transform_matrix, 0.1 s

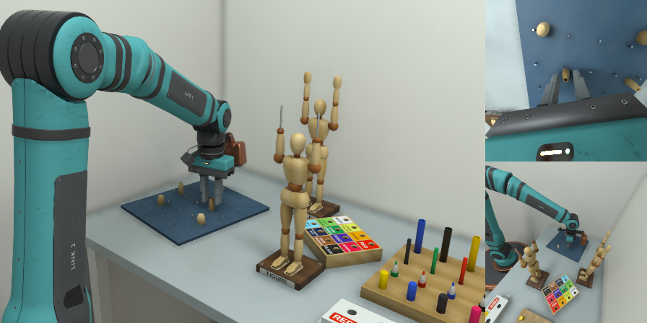R 631 196 43, 0 0 -100, -26 97 0, 27. Camera -200 -627 577, 71 61 -34, 66 -75 2
matrix: -0.967 -0.256 -0.001 0.631 -0.256 0.967 0.002 0.196 0.000 0.002 -1.000 0.043; gripper: 0.027

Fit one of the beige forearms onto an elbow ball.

matrix: -0.967 -0.256 -0.001 0.631 -0.256 0.967 0.002 0.196 0.000 0.002 -1.000 0.029
